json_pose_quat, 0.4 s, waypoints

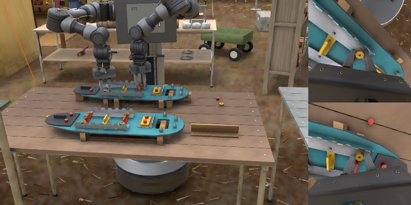R 459 -216 73, 0 0 -100, 33 -94 0, 27. L 392 -34 72, 0 0 -100, -33 94 0, 27. Base. Camera 2114 62 734, -91 -1 -41, 0 100 -3
{"right": {"position": [0.459, -0.216, 0.073], "rotation": [0.001, 0.986, 0.169, -0.002], "gripper": 0.027}, "left": {"position": [0.392, -0.034, 0.072], "rotation": [0.000, 0.170, -0.986, 0.000], "gripper": 0.027}, "base": [0.000, 0.000, 0.000]}

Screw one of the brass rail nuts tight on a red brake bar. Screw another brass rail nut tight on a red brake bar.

{"right": {"position": [0.459, -0.216, 0.087], "rotation": [0.001, 0.968, 0.250, -0.002]}, "left": {"position": [0.392, -0.034, 0.086], "rotation": [0.001, 0.250, -0.968, 0.000]}}
